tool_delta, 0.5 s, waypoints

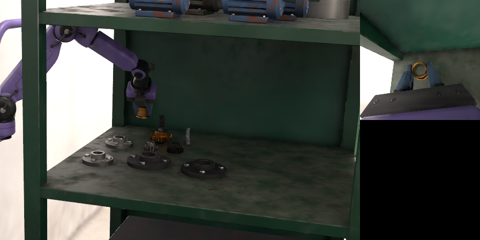R -106 451 2027, 3 75 66, 99 4 -9, 35. Camera 1514, 1 23 97, 100 -5 0

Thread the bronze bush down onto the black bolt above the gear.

R479564412504501497486
